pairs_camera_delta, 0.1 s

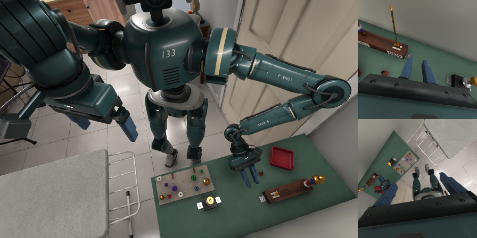R -152 21 350, 8 56 82, -96 -19 22, 110. L 285 247 641, 36 93 3, -92 36 -17, 25. Base. Camera 1609, -8 -56 -82

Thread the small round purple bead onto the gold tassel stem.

R: position x=+0 y=+0 z=+0 | L: position x=-54 y=+3 z=+5 rotation rx=+2.7 ry=-4.3 rz=-3.4
